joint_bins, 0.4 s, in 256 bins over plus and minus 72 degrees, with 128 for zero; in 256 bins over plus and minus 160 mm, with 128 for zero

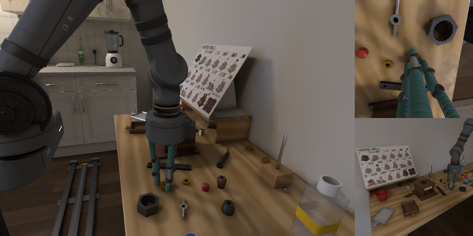R joints 53 -68 27 131 -7 25 64, 427 -56 21, 0 -1 -100, -82 -57 0, 28. Torso joints 724. Base. Camera 304 -489 381, 31 88 -36, 95 -31 4

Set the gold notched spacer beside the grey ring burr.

128 128 128 128 128 128 128 84 128 128 128 128
